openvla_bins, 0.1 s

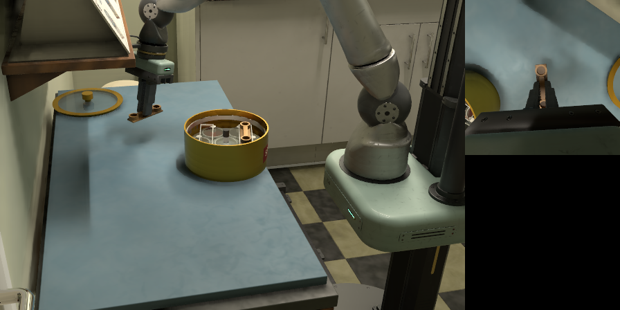R -201 -106 1322, -17 93 33, -74 -34 58, 9. Base. Camera 1452, 2 -88 -48

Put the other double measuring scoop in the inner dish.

138 127 120 128 116 122 0 128 128 128
